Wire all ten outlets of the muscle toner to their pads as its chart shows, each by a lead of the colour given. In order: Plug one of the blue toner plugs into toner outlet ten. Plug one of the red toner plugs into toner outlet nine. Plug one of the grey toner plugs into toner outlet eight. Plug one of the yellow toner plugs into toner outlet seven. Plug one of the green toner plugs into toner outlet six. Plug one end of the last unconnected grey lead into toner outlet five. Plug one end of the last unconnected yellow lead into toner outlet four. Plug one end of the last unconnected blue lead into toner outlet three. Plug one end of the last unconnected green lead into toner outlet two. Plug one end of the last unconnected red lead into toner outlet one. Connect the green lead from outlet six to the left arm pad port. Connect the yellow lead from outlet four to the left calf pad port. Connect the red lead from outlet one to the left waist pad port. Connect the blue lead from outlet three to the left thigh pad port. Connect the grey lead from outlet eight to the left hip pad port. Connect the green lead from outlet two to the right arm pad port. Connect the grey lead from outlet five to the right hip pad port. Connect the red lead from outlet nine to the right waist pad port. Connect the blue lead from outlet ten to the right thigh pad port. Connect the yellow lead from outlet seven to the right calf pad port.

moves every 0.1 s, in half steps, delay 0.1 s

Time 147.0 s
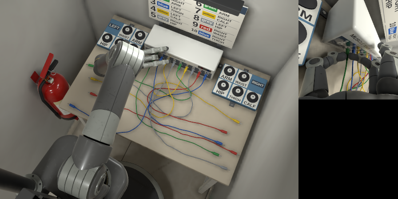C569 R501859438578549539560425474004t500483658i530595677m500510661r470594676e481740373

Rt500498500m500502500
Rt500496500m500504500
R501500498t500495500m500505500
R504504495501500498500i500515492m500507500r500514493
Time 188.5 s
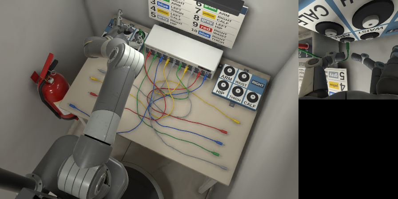C569 R477851469559553560435488575016t500479658i530625657m500518660r470625657e480745374

R459444459512500533500
R466446462514500543500
R468452463515500551500e572446450
R468460463515500554500e584462442
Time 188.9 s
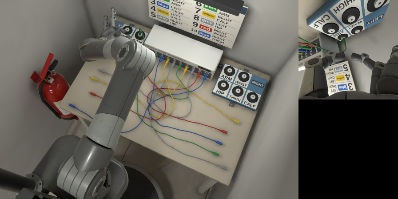C569 R468839460544561566441464572015t500480658i530625657m500518660r470625657e489730367

R469468462513500554500e583478439
R468478461508502556500e582492438
R467486458506502556500e583510436
R467492455503502557500
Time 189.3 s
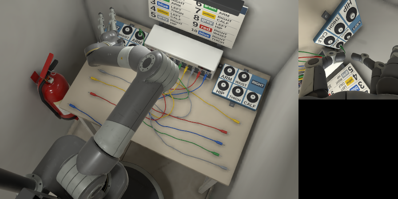C569 R460833452518568571463438569015t500480658i530625657m500518660r470625657e506725355

R467500452499504558500
R465510451494504557500
R466518449491504555500e562550440
R466528447484504554500e558556442
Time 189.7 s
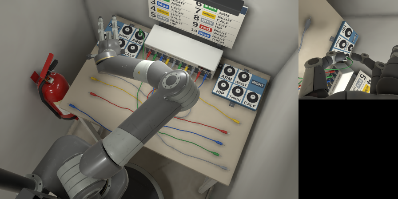C569 R451834439488572569498431572015t500480658i530625657m500518660r470625657e525733338

R469538443480506553500e546550450
R469546443477506551500e530538463
R468552441472504550500
R470550439468504549500
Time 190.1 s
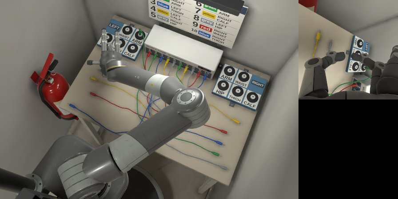C569 R445842428466574559522446581015t500480658i530625657m500518660r470625657e531741332

R473548442469506544500
R476546450471506538500
R482540459475502531500
R487528474481500520500
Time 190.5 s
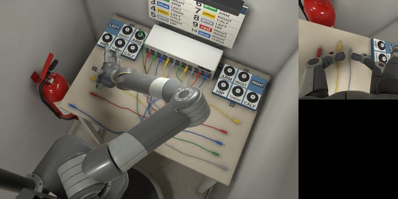C569 R439853415446571544539474589015t500480658i530625657m500518660r470625657e531740332

R493516484488502511500
R498508493
R501502496499500502500
R500500500
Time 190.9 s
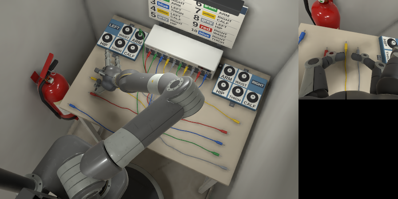C569 R437856412441570540541484590015t500480658i530625657m500518660r470625657e526734338

hold
R496504502
R488512505500498500500
R476524514
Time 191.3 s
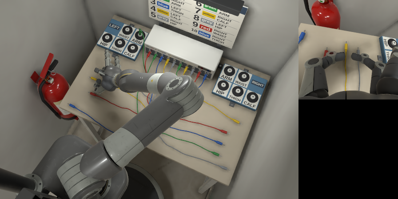C569 R436857413440570540541484590015t500480658i530625657m500518660r470625657e525734339

R462538521500496500500
R462542521
R474536513500498500500
R488526505
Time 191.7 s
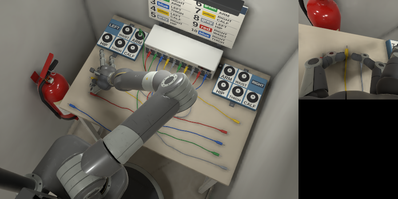C569 R429865417439570538539484591015t500480658i530625657m500518660r470625657e522743345

R496518502
R502512501t500505500m500495500
R503506500
R503504500m500495500
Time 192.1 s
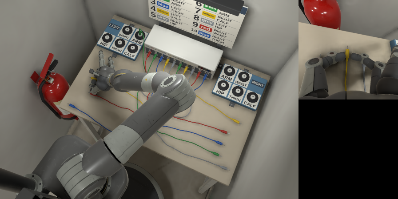C569 R428868417439570538538484591011t500482658i530625657m500516660r470625657e521748347

Rt500504500m500495500
Rm500495500
Rt500499500m500498499
Rt500503497i500495504m500491494r500498502
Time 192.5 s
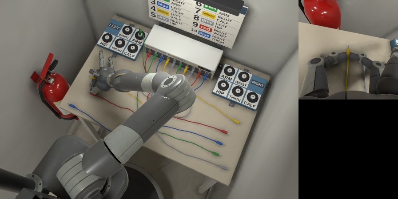C569 R428868417439570538539484591005t500485658i530625657m500512661r470625657e521748347

Rt500508495i500493506m500485490r500494505
Rt500510493i500493506m500482488r500492507
R500500500t500513492i500492506m500479485r500492506
R500492500i500492506m500478485r500492506
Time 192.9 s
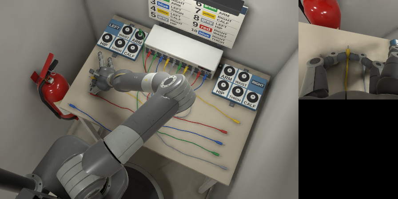C569 R428868417439570538539484591005t500484657i530618663m500512660r470619662e521748347

R503480503501498498500t500515491i500492506m500476484r500492506
R508462506504496493500t500514492i500492505m500477485r500492505
R513446513510494485500t500511494i500492505m500482489r500492505
R520430519516488477500t500508496i500492505m500487493r500492505
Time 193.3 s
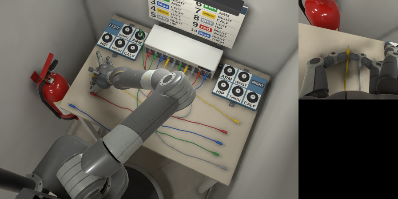C569 R429862418442571538536480591004t500484658i530608670m500512660r470609669e521743347

R528420526518484471500t500507496i500492505m500488493r500492505
R532418531521482465500t500508495m500486492e466394498
R535424533523480459500t500510494i500497501m500484490r500497501e460400496
R536436535521478458500t500512493m500481488e448406501
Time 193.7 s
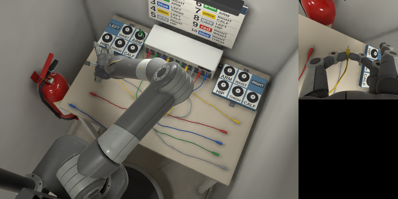C569 R436845424454578544518460590004t500484658i530599675m500512661r470600675e517724345

R538452536519476458500t500513492i500499500m500479486r500499500
R538468536520476457500t500514491i500497501m500477485r500497501
R538478536518478456500t500513492i500496502m500479486r500496502
R542486534515478456500t500514491m500477485r500496502
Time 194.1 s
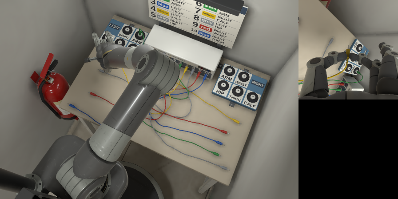C569 R446836433475583550482445581004t500484658i530596676m500512661r470597675e503705346

R541490536514476455500t500513492i500498501m500479487r500497501
R538496536512476453500t500514491m500477485e452480520
R539500534512478453500t500515490m500476483
R542504534510478454500
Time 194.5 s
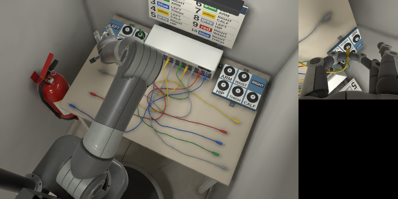C569 R456834441494583556449449569004t500484658i530594677m500512661r470594676e493700350

R540506533508478452500
R537508533506478451500
R539514532504478451500
R540518533502480453500e455522536
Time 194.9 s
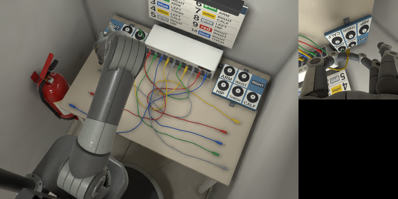C569 R464836448511579560425467557004t500484658i530594677m500512661r470594676e484700355

R536526529501482454500e462532536
R532536524500484459500
R523542519500488469500
R515546513499492479500
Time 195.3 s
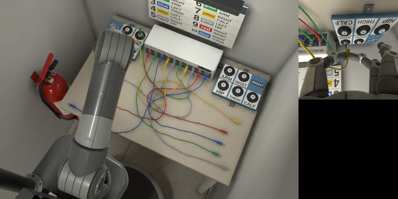C569 R472843455528572563411495545004t500484658i530594677m500512661r470594676e475708364

R509544505500496487500
R504534501m500476484
R501522498t500514492i500499500m500478486
R501514498500500500500t500511494i500497501m500483490r500498501
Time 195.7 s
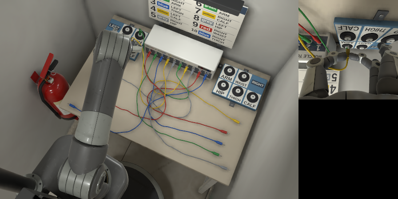C569 R474850456530571564410500543004t500484658i530594677m500512661r470594676e473714368

R501508498t500508496m500487493
Ri500499500r500499500
Ri500501499r500501500
hold
hold
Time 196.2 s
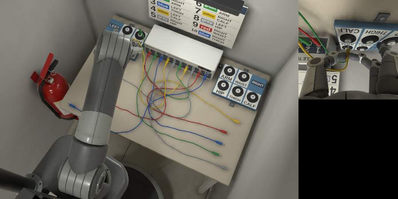C569 R474851456530571564410500543004t500485659i530592677m500512661r470594677e473716368

R501506498504500498500e509510502
R500510497505500497500e512518504
R500512497505500497500t500509495i500501500m500485492r500500499e508520506
R500512497507500498500t500508495m500487492e506518505
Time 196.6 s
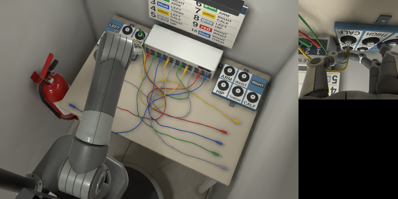C569 R474853455532568566410501543004t500485659i530593676m500512661r470594677e475719369

R500512497506500499500i500501500
R501510498503500503500r500501500
R502508501502500504500
R503506500502500504500
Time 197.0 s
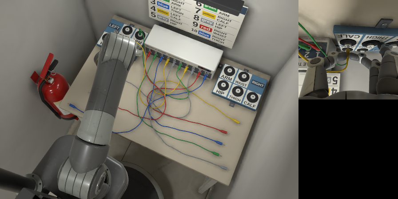C569 R474855455531567568410499543004t500484659i530595676m500512661r470595676e476721370

R501504498t500510494m500484490
Rt500511493m500482488
Rt500513492m500480487
Rt500514491m500478485
Rt500516489m500475482
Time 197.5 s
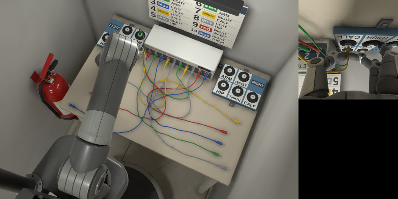C569 R474856455530567568410497543004t500485659i530595676m500512661r470595676e478722369

R497506500
R497508500500500503500
R498510499502500504500t500516490
R498512499502500504500
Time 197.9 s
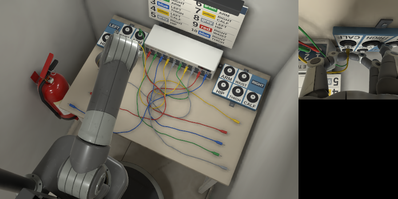C569 R474856455529566569410495543004t500485658i530595676m500512661r470595676e479723369

R497512500
R497510500
hold
hold
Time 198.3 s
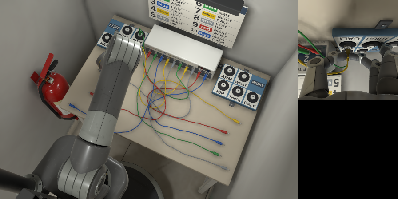C569 R474857455528566569410494543004t500485659i530595676m500512661r470595676e480724369

hold
R497504500t500515491m500477484
R497500500t500507496m500489494
Rt500499500i500499500m500501500
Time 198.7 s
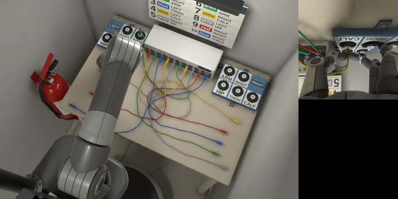C569 R474857455528566569410494543003t500485659i530595676m500511661r470595676e480723369

Rt500498500i500499500m500502500
R500500500500500500500t500496500i500501500m500503500
R502500501t500495500i500501500m500504500
R503498505499500504500t500495500i500510495m500507500r500511494
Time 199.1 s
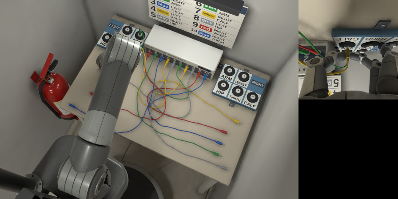C569 R474857455528567569410493543010t500481659i530596676m500514661r470595676e480723369

R505496509498500509500t500497499i500518489m500505499r500519489
R505494512498498512500t500499499i500520488r500520488
R504494511498498512500t500507499i500520486m500494499r500521485
R503498505499500507500t500506500i500513490m500494500
